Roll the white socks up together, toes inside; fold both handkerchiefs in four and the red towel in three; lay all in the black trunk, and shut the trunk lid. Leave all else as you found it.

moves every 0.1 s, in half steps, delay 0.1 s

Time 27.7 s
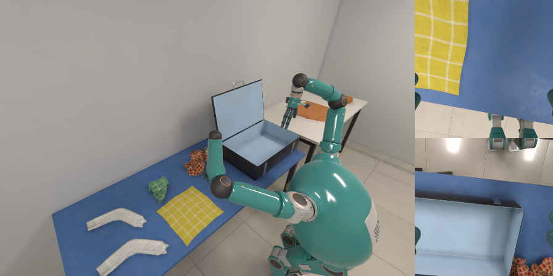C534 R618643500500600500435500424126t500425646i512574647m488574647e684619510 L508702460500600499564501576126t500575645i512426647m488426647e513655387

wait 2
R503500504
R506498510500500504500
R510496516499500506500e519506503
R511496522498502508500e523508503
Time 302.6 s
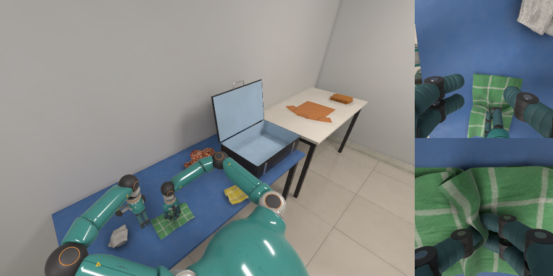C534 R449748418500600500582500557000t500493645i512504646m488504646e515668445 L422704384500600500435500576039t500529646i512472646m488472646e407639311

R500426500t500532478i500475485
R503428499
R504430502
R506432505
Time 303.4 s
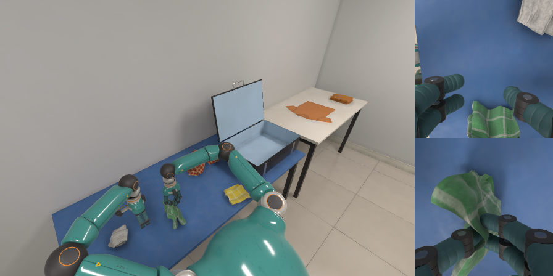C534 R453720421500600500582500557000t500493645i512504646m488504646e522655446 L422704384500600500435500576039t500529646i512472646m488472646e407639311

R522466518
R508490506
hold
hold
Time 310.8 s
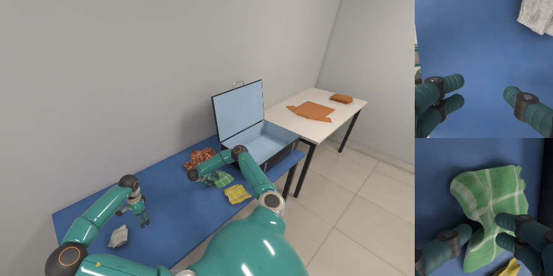C534 R509747484554571545554430546024t500479645i512520646m488520647e542670460 L422704384500600500435500576039t500529646i512472646m488472646e407639311

R484466487477500526500
R493456492476500528500t500497500i500503500m500503500e558466505
R499452497476502528500e562464503
R504446505478506529500e569472502
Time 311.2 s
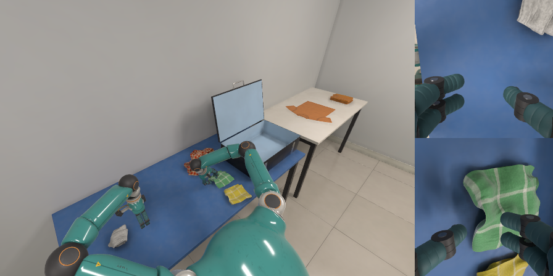C534 R506739481538587532566450556034t500474645i512525646m488525647e552665462 L422704384500600500435500576039t500529646i512472646m488472646e407639311

R511444510478512529500e572482501
R521446516482518527500e571486499
R529446522484524526500e566482494
R530444525484526526500
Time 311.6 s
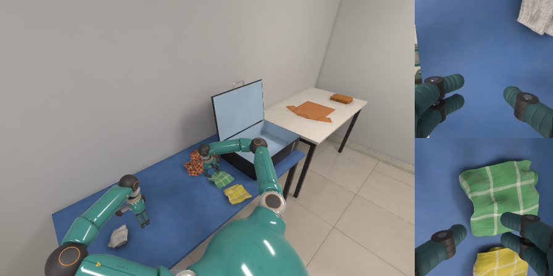C534 R508728483521596516580474554034t500474645i512525646m488525647e567660462 L422704384500600500435500576039t500529646i512472646m488472646e407639311

R532444526484526526500
R533444524485526524500
R531450523486524522500
R519468515493514514500
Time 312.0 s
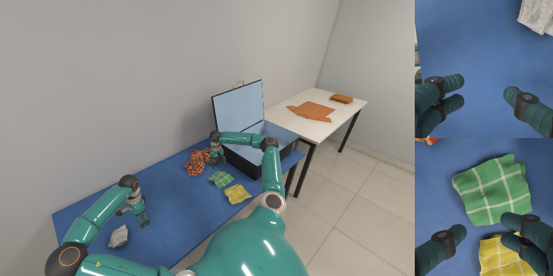C534 R515714489502600501593498537034t500474645i512525646m488525647e583657459 L422704384500600500435500576039t500529646i512472646m488472646e407639311

R506488505497506505500
hold
hold
hold
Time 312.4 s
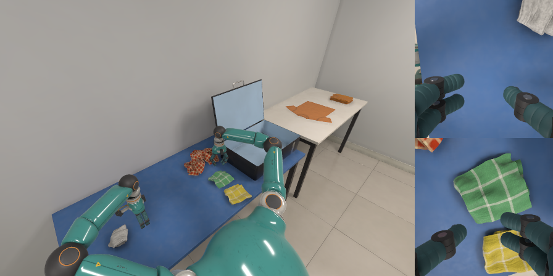C534 R516713489500600500594500534034t500474645i512525646m488525647e584657459 L422704384500600500435500576039t500529646i512472646m488472646e407639311

hold
R483506502500476500500t500502500i500498500m500498500 L506504532t500497500i500501500m500501500
R464510504500452500500t500509497i500494498m500493498 L514508564t500492498i500506499m500505499
R456512506501444498500t500504499i500497499m500497499 L518512577t500497499i500502500m500502500
R458512507500444500500t500509497i500493498m500493498 L517510576t500501500
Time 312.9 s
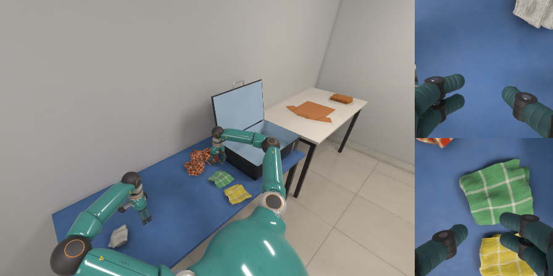C534 R511714490500600500584500554026t500479644i512522646m488521646e578658460 L424705393500600500435500576032t500524645i512475646m488475646e409639322

R457508505500442500500t500497501i500502501m500502501 L516508574
R458510503500442500500t500496502e457500505 L518510573
R458510503500444500500e457504505 L518512575
R459510506500444500500e460510504 L518510575
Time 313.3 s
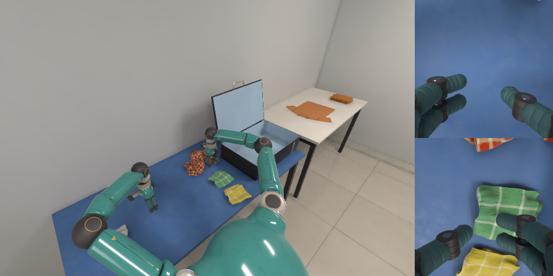C534 R502716491500600500554500584027t500478645i512522646m488521646e569659462 L428707409500600500435500576034t500526645i512475646m488474646e414640338

R459512506500444500500e458510503 L518510575e534508569
R457508505500444500500 L518508575
R457508505500442500500m500501500 L516508574
R459512506500442500500 L517512572
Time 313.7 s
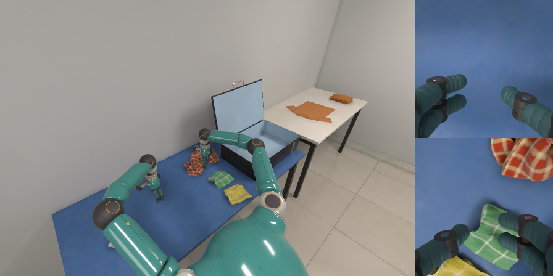C534 R494718492500600500520500598029t500477646i512523646m488522646e562661462 L431709423500600500435500576035t500526645i512475646m488474646e419642350

R459510506500444500500 L518510575
R461508505500448500500 L518508570
R477506501500466500500 L510506541
R491502500
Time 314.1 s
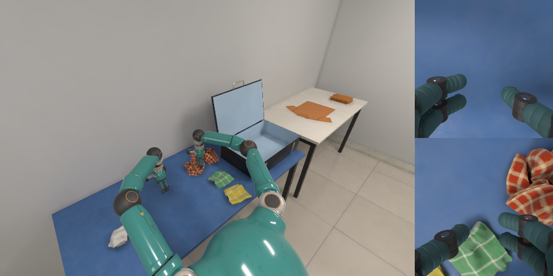C534 R485720493500600500479500598029t500476646i512523646m488523646e552664462 L434711439501600500435501576035t500526645i512475646m488474646e429648364

hold
L500500500
hold
hold
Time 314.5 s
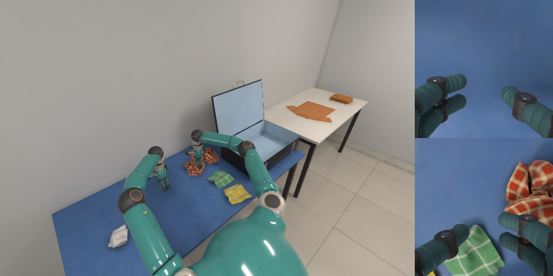C534 R484720493500600500473500596029t500476646i512523646m488523646e551664461 L435711440500600500435500576035t500526645i512475646m488474646e430649366

B501500500
B510498500
B524495499
B537493499
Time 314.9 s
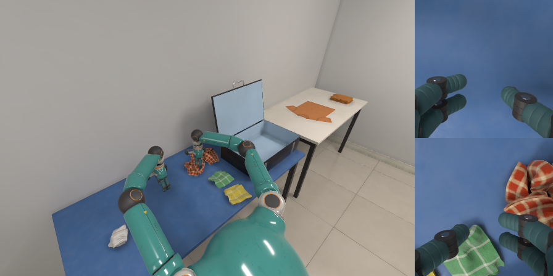C534 R484720494500600500474500596029t500476646i512523646m488523646e550664463 L435711441500600501435500576035t500526645i512475646m488474646e429649367

B541493499
B533494499
B517497499
hold
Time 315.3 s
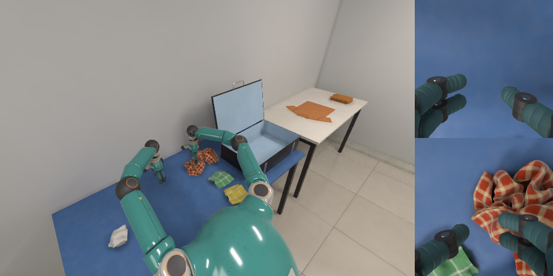C534 R476721509501600500474500597029t500476646i512523646m488523646e543664476 L426712457501600500436501576035t500526645i512475646m488474646e422649381

hold
hold
hold
hold
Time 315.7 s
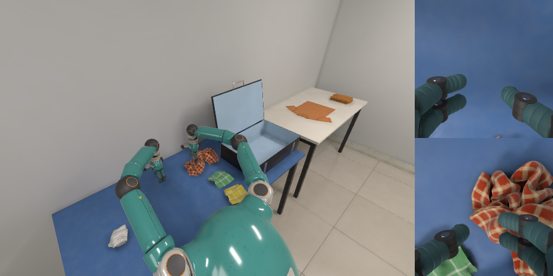C534 R476720509500600500474500597029t500476646i512523646m488523646e543664477 L427711456500600500436500577035t500526645i512475646m488474646e421649382

hold
hold
hold
hold
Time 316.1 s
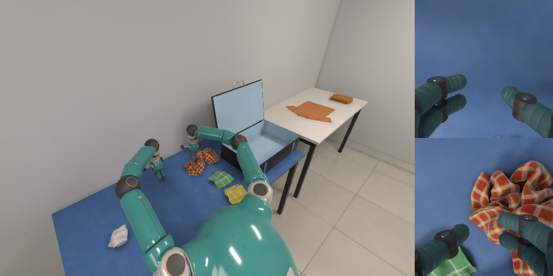C534 R476720509500600500474500597029t500476646i512523646m488523646e543664477 L426711456500600500436500577035t500526645i512475646m488474646e421649382

R487532495500496500500
R474564489500492500500
R466580487500490500500
R468572488500490500500
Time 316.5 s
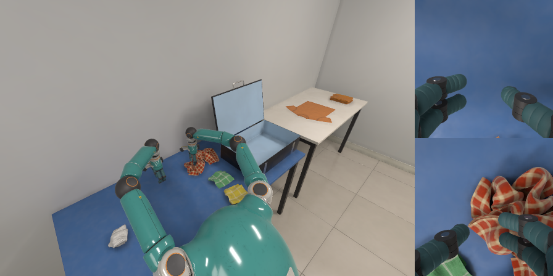C534 R473727508501600500471500596029t500476646i512523646m488523646e541667477 L426711456500600500436500577035t500526645i512475646m488474646e421649382

R481544493
R495516497
R500500500
hold
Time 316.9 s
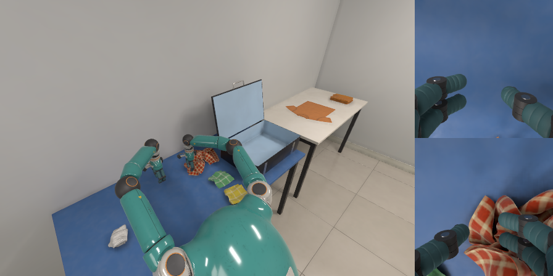C534 R469737506501600500467500594029t500476646i512523646m488523646e537672477 L426711456500600500436500577035t500526645i512475646m488474646e421649382

R500502500499502502500
R503520499499508502500t500505498i500497499m500497499
R508540497500514500500t500501500i500498500m500498500
R508546497501514498500t500506498i500496499m500496499
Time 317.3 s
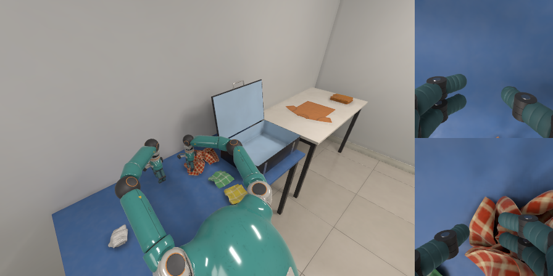C534 R469739506500600500470500595028t500477645i512522646m488523646e537673477 L426711456500600500436500577035t500526645i512475646m488474646e421649382

R504540497500510500500t500511496i500492498m500491498
R501536498t500502500i500499500m500499500
R500530500500502500500t500495502i500503501m500503501
R502520501m500506502
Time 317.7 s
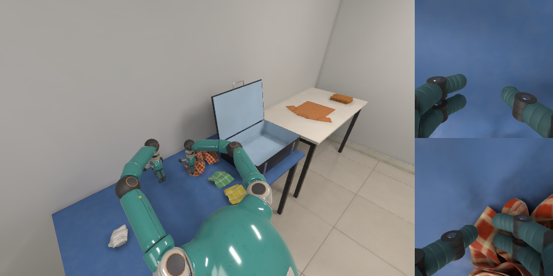C534 R470748506500600500477500597016t500484643i512517645m488517645e538678478 L426711456500600500436500577035t500526645i512475646m488474646e421649382

Rm500505502
Ri500502501
Rm500505502
Rt500503500i500498501m500499501
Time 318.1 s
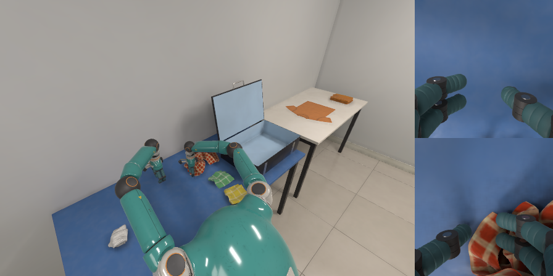C534 R470750506500600500477500597025t500479645i512521646m488520646e538678478 L426711456500600500436500577035t500526645i512475646m488474646e421649382

Rt500504500i500496500m500497500
R499504502500500500500t500504500i500495500m500496500
Rt500504500i500495500m500496500
Rt500504500i500495500m500496500
Rt500504500i500495500m500497501
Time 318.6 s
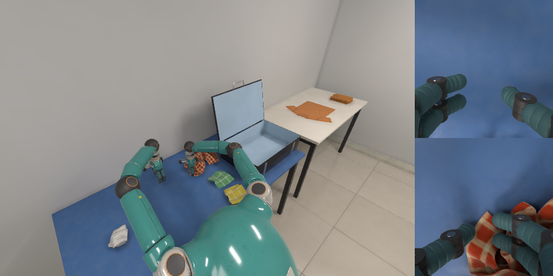C534 R470750506500600500477500597016t500483645i512516647m488516646e538678478 L426711456500600500436500577035t500526645i512475646m488474646e421649382

R501502498t500504500i500495500m500497501
Rt500504500i500495500m500497501
Rt500504500i500495500m500496500
Rt500504500i500495500m500496500
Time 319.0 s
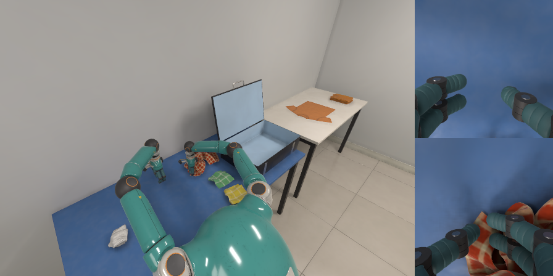C534 R470750506500600500477500597006t500488645i512510647m488512646e538678478 L426711456500600500436500577035t500526645i512475646m488474646e421649382

Rt500504500i500495500m500496500
Rt500504501i500495500m500496501
Rt500504501i500494500m500496501
Rt500505500m500496501
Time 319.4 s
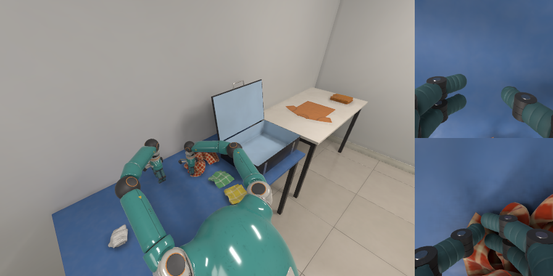C534 R470750506500600500477500597000t500493645i512505647m488507646e538678478 L426711456500600500436500577035t500526645i512475646m488474646e421649382

Rt500505499m500495500
Rt500503499m500499500
Rt500515492i500487493m500490495
Rt500526483i500478487m500481489
